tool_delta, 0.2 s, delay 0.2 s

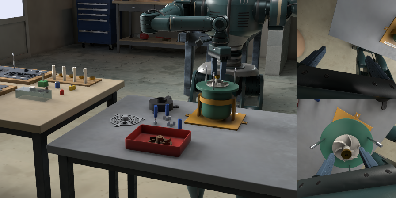R 285 404 1667, 0 100 0, -29 0 96, 68. L 684 289 1665, 0 100 0, -97 0 24, 110. Base. Camera 599, 0 29 96, 100 0 0

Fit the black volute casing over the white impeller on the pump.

R502502453500500498500 B500500500
